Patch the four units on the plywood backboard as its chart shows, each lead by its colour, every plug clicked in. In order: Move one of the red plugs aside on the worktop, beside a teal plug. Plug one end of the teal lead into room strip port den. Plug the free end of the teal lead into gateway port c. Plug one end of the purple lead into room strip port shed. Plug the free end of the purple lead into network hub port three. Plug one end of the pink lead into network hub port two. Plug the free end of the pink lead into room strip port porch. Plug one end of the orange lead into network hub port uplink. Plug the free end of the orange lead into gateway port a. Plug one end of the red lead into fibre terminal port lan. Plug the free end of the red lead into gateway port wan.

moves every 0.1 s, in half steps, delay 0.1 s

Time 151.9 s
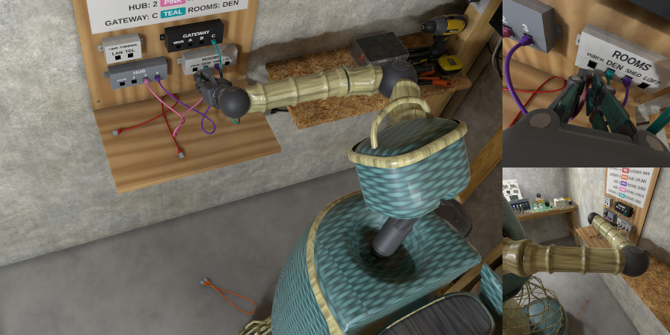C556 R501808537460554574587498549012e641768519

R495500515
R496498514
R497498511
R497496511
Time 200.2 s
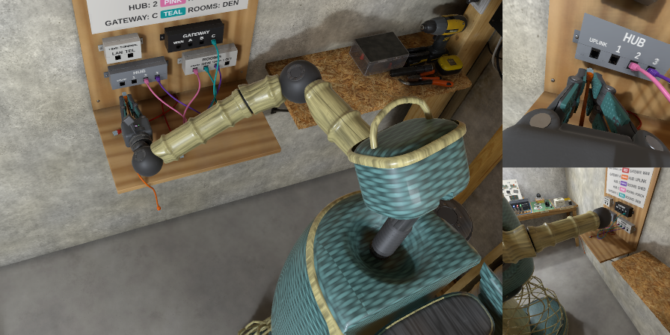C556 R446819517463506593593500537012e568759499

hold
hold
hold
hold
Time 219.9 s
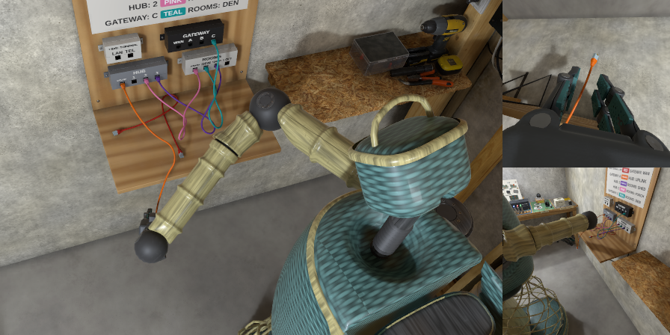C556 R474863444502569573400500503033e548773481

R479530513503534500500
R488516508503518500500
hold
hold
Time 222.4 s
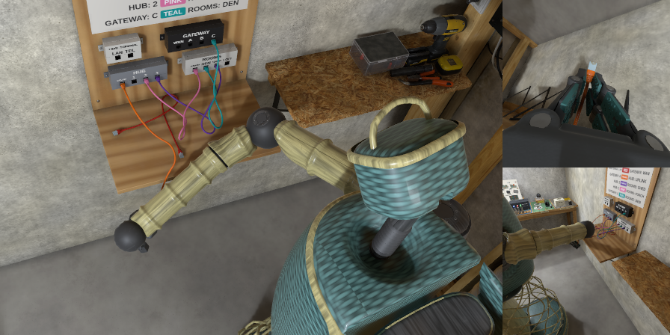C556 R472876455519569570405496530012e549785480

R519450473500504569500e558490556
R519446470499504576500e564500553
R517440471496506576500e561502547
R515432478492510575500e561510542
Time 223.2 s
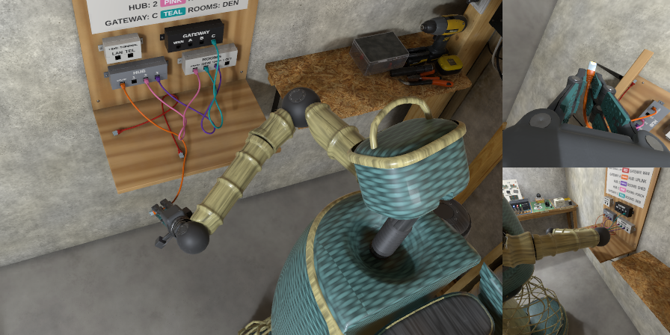C556 R479849446456559568460419544012e575785499

R507400523477522558500e558520523
R506402524476522557500e558528520
R506402527474522555500e556528517
R510404532476522551500
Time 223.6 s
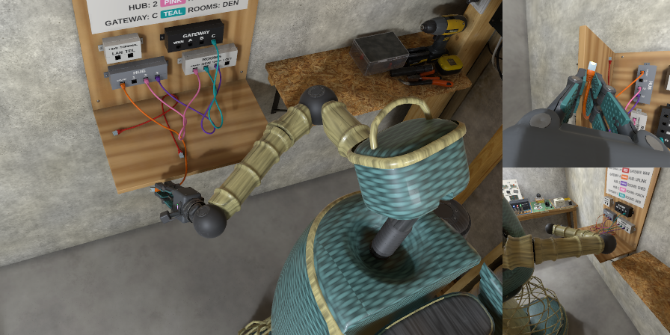C556 R481827450443548567506421562012e589788505

R513408539475522547500
R519414548474524540500
R524418557474526531500
R525422561476526527500
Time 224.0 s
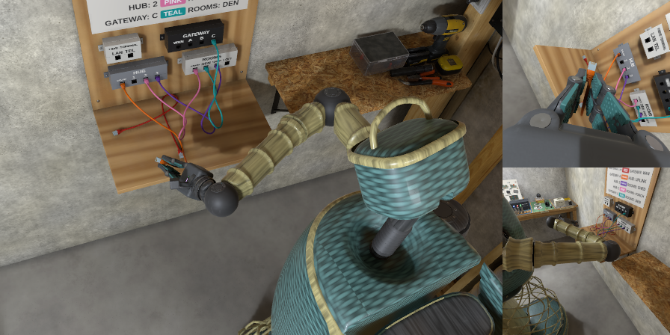C556 R484807458439541568541443571012e600792508

R528424564477528526500e535514506
R529426563477528526500
R529426563477528526500
R525430567479528524500
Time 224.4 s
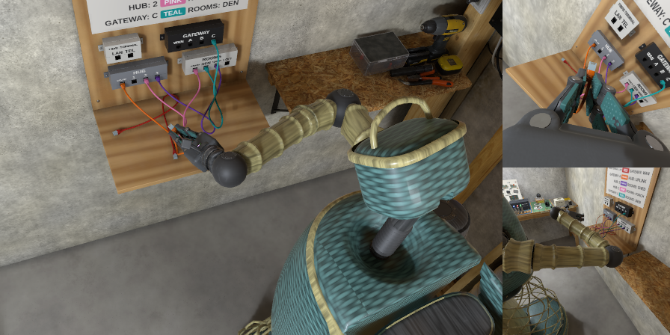C556 R490790472445542572564467569012e608795510

R521440575482528522500
R511468590485526516500
R500498599488522508500e523510501
R489524604493518498500e520512501
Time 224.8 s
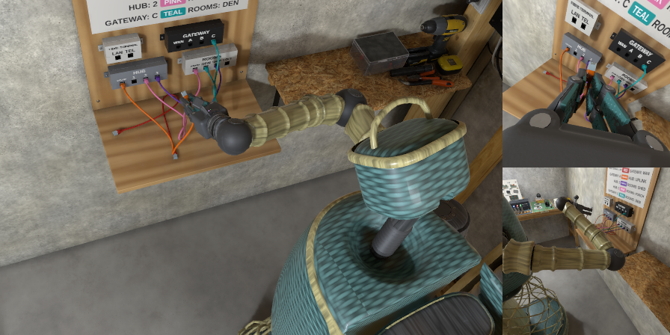C556 R495778488453545576581489558012e613795511

R482540602496514493500e517508501
R479546599498512491500e514504501
R479546599499512493500e508504500
R479542594497512497500e504506499
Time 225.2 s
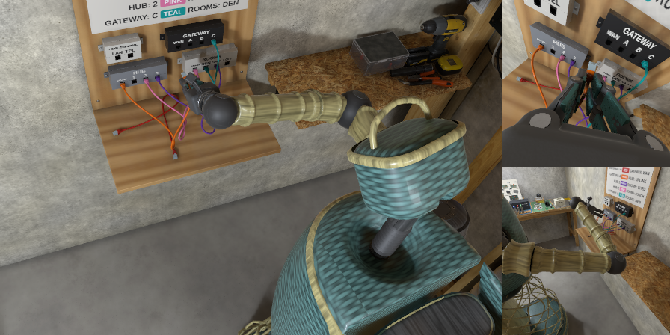C556 R492784508462550578587489549012e616797511

R478536584496512504500e500510497
R479522567496512514500e499518493
R483510547496510522500
R489502523498506515500
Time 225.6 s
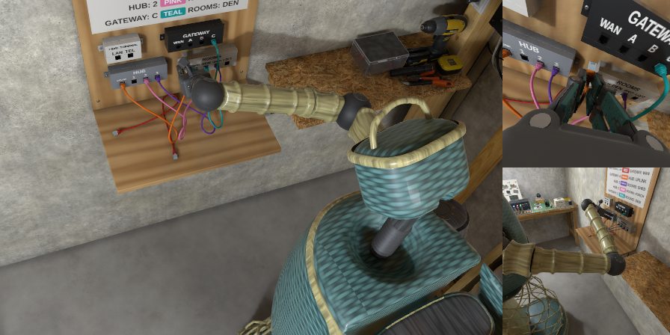C556 R488792528470552580591491540012e617799510

hold
hold
R499500499
hold
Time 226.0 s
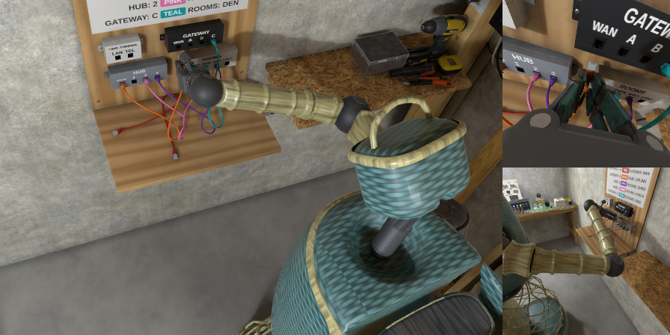C556 R486792533469551580593500536012e617801510

R500498503
R492492512497498500500
R486486523
R488486519514500506500
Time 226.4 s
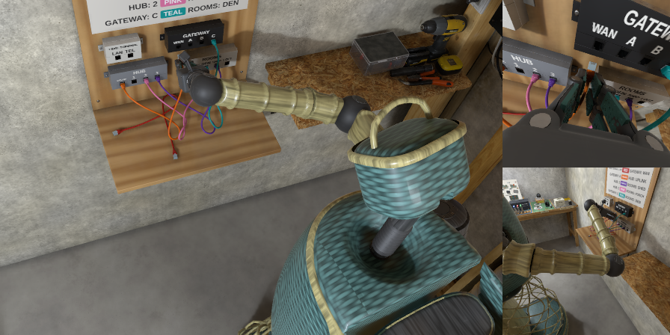C556 R486792534468551580593500537012e616801510

R495490510537500515500
R500492503546500518500
R501488499540500518500e521518497
R503482495536500516500e516516497
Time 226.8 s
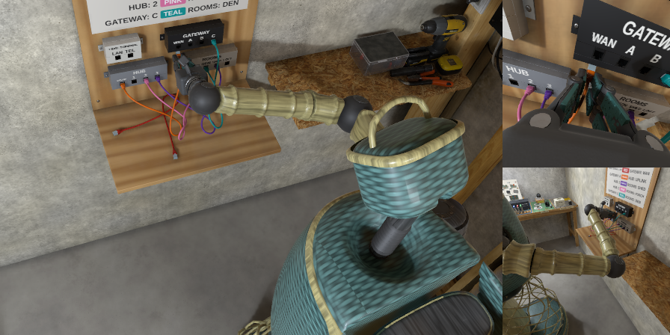C556 R484792537465532588593499537012e619801510

R503480495530498513500
R503480495519498510500
R503482495510500505500
R503490492
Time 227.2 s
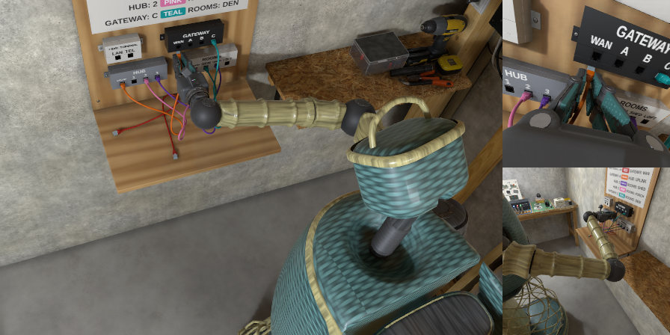C556 R484791537462513592593500538012e622804509

R505498488
R510504478
R512508471
R507508481
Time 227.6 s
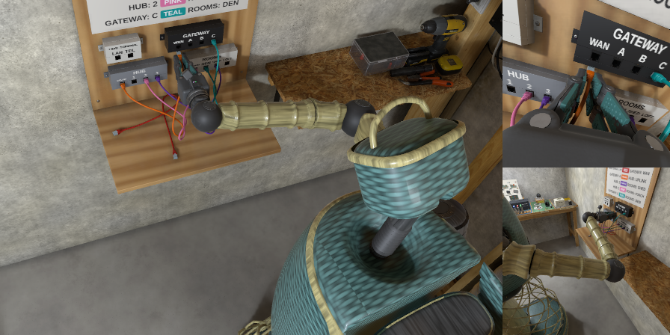C556 R485791535463510592593500537012e622805509

R502506496
hold
hold
hold
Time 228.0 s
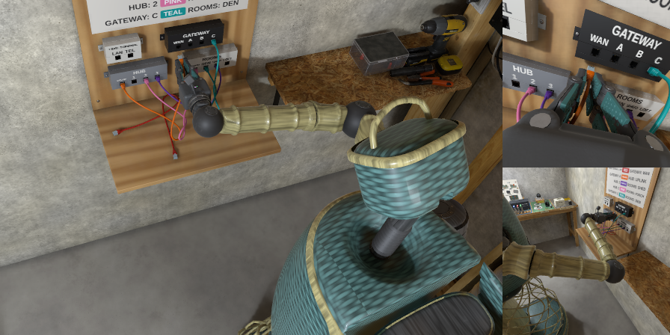C556 R486792533463510592593500537012e623805509

hold
hold
hold
hold
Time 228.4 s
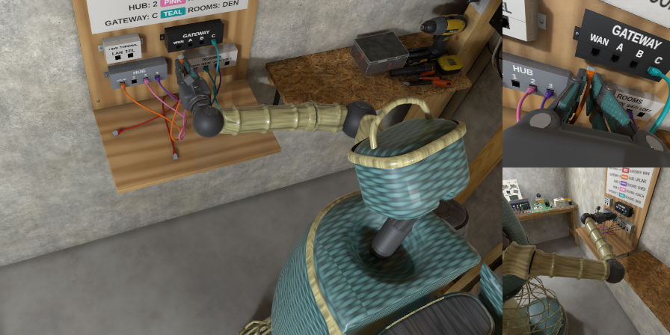C556 R486792533463510592593500537012e623805509

R513488499485498492500
R527474500470494484500
R536464498461490481500
R536464498461490481500e520468514
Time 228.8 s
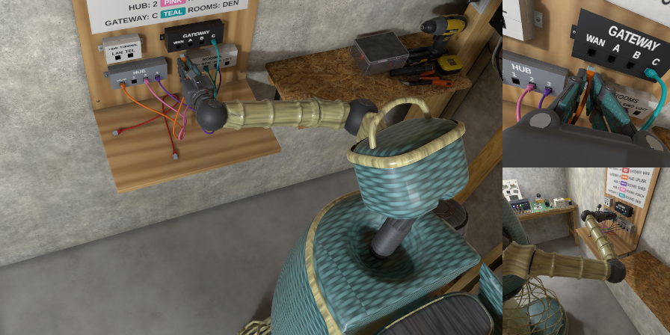C556 R489790533462522590592499539012e625803510

R531468496463490482500
R527472497467490484500
R517482498481494490500
hold
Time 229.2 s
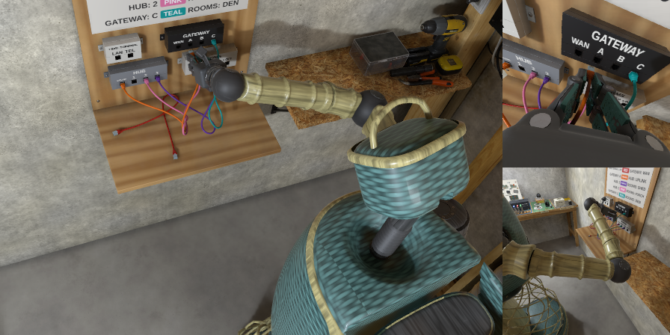C556 R496783532460550577588499547012e629796513

hold
R499500499
hold
R500498500
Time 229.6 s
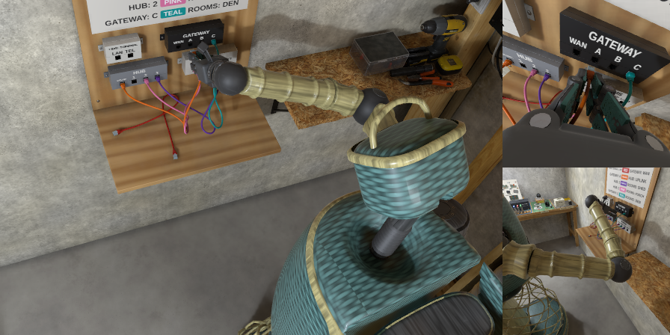C556 R497782532460553575588499547012e629795513

R495500510495498497500
R493500517490498495500
R493500519492500497500
R492498518
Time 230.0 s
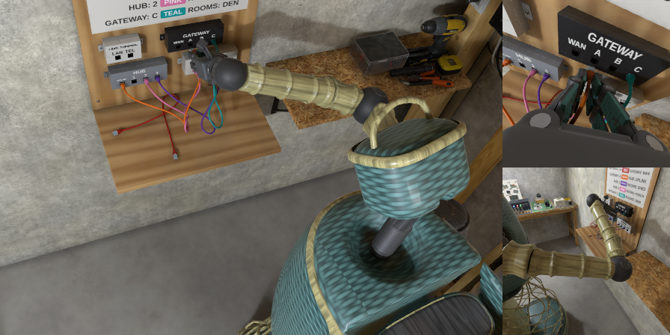C556 R496782534461556573588499548012e629794514

R492498515
R495498512
R498498507
R498496507
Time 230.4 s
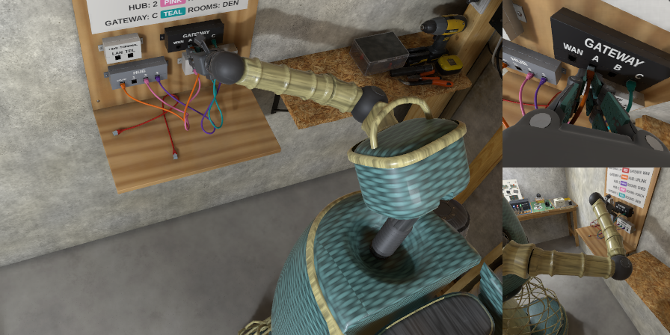C556 R495782537461557572588500548012e628793514

R497496505
R500494506
R501494507
R502496509
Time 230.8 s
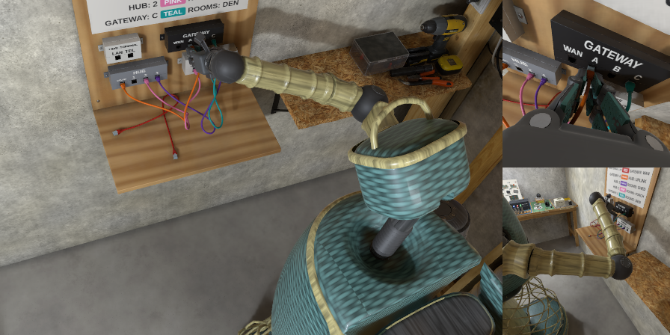C556 R495782537461558572588499548012e628793514

R504500507
R505502509
R501504507505506503500
R498506504510512505500
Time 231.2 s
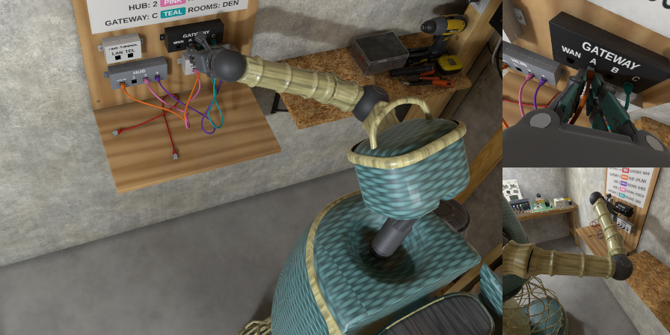C556 R495781538460557572587500549012e629792514

R496506504512514505500e485514495
R494506505512512505500
R494506505508508503500
R497504505504506502500
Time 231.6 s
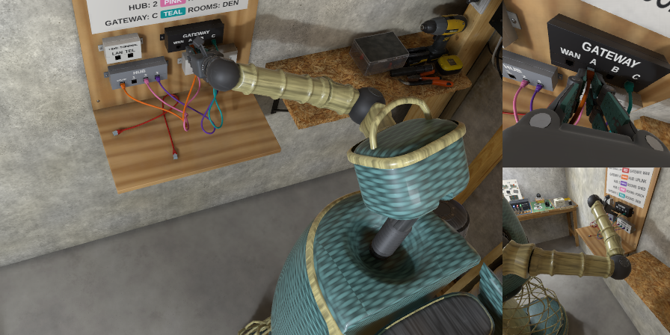C556 R494782538465549580591499541012e626795513

R498504504
hold
hold
R499502501501502501500
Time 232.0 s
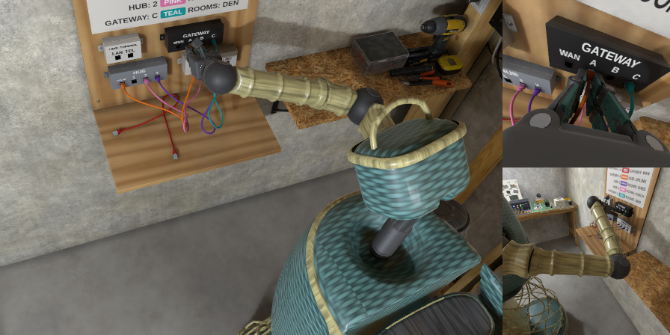C556 R494782539466547582592499539012e625795513

R497502503505504503500
R496504504515504505500
R498506504525502510500
R500506503530500513500
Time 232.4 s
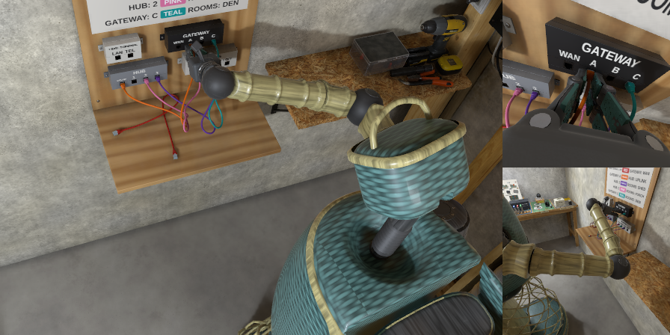C556 R493783540467539586593499537012e625795513

R500506503530498513500
R498504504530498513500
R498504504530500513500e515524492
R498504504530500513500
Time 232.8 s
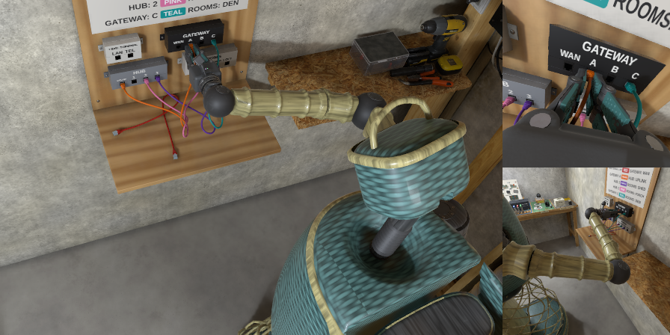C556 R493784541463514592593499537012e629799512

R499504501526500511500
R501500499504500502500
R502498496482500492500
R502498496482500492500
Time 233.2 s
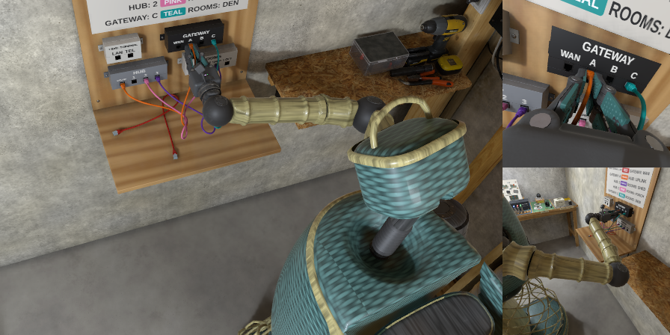C556 R492785541463503593593499537012e631802511

hold
R500500497
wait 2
R499500501501500501500
R497502505504500502500
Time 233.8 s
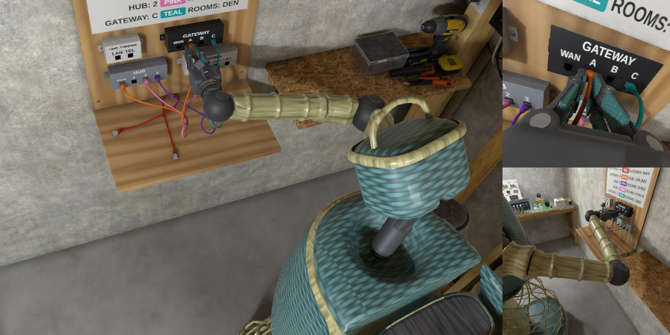C556 R492784541463509592593499537012e630800512

R497500508501500501500
R495500510497500500500
hold
hold
